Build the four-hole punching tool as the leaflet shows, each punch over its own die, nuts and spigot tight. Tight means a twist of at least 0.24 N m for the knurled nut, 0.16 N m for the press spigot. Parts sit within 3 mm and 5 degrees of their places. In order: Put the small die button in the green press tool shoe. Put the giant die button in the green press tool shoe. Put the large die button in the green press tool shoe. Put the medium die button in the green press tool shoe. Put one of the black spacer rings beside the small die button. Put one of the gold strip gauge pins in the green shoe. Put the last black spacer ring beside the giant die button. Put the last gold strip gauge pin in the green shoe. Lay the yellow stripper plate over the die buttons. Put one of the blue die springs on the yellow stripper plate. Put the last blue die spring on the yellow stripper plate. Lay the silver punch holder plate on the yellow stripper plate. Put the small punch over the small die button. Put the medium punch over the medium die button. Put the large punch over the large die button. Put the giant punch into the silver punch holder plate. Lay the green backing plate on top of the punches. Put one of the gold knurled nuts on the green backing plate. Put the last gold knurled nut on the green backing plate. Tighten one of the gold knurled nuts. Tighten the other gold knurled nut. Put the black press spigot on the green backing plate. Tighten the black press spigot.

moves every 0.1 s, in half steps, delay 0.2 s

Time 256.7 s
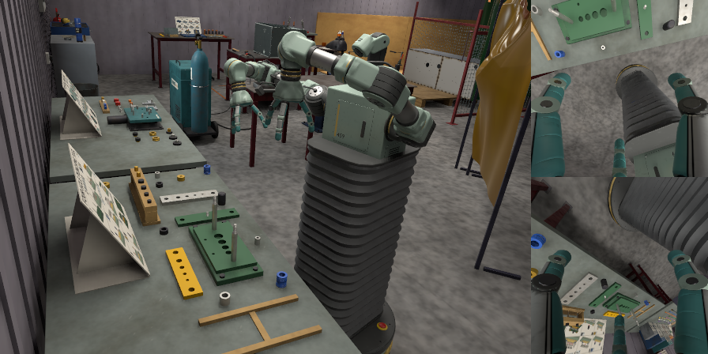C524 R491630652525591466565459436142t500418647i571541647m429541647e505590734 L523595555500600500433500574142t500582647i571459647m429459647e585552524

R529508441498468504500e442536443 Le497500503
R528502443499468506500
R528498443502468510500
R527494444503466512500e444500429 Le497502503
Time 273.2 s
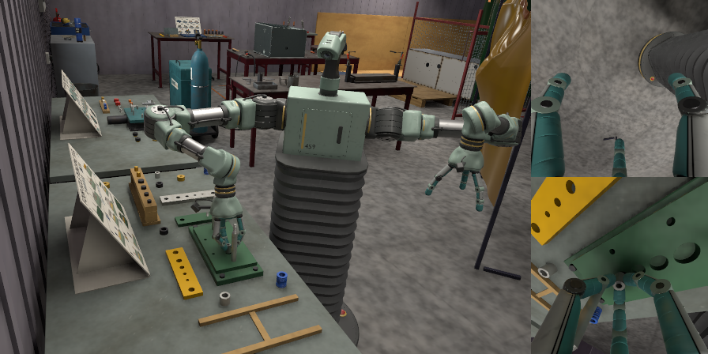C524 R486673508510597479558512580013t500486646i512507646m488507646e425599563 L654630529500600500400500510142t500582647i571459647m429459647e703592575

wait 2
R501498502
R503498501502500499500
R503500503
R502502504
R500504504
R499504507
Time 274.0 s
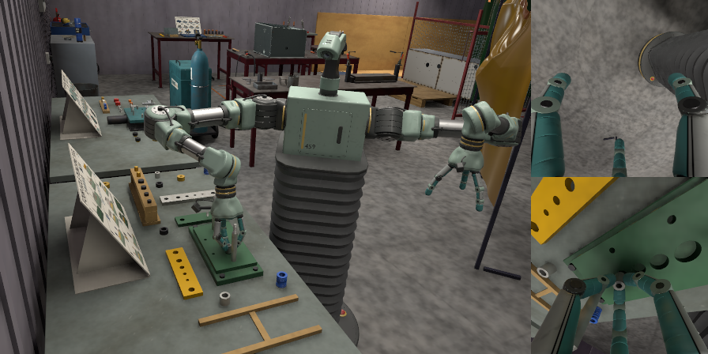C524 R486673508510597480559511580013t500486646i512507646m487507646e426599562 L654630529500600500400500510142t500582647i571459647m429459647e703592575

R497502508
R497500508503500501500
R498500505508500503500
R499498498513500505500
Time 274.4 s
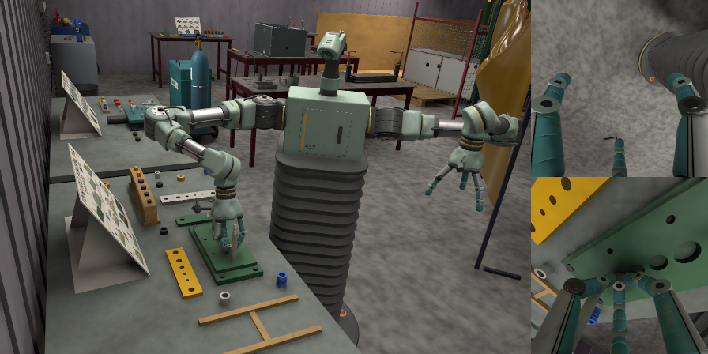C524 R486674509510597480559511580013t500486646i512507646m487507646e425600563 L654630529500600500400500510142t500582647i571459647m429459647e703592575

R502500495517500508500
R503500492517500508500
R501502493514500507500
R500504496
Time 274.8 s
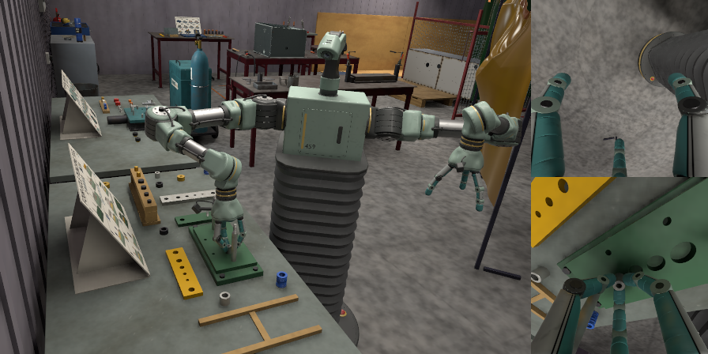C524 R486674508507599488558506581012t500486646i512507646m487507646e429598557 L654630529500600500400500510142t500582647i571459647m429459647e703592575

R499504498
hold
hold
hold
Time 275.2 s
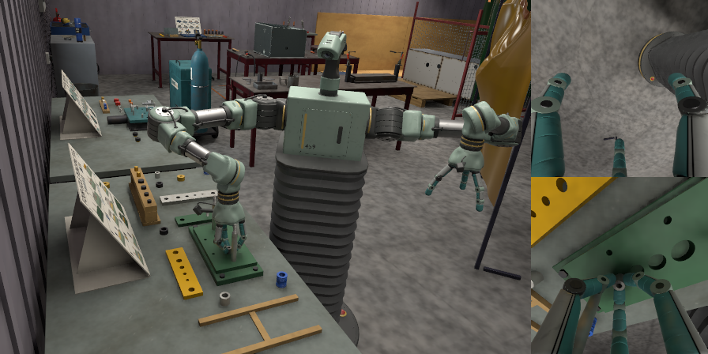C524 R486675508505600492558503581013t500486645i512507646m487507646e430598555 L654630529500600500400500510142t500582647i571459647m429459647e703592575

R498500501500502500500t500506497i492495495m509495495
R498500501500504500500t500502499i497498499m503498499
R498498501500506500500t500499500i501500500m499500500
R498496501500506500500t500498500i501501500m498501500
R500496500500506500500t500497500i502501500m497501500
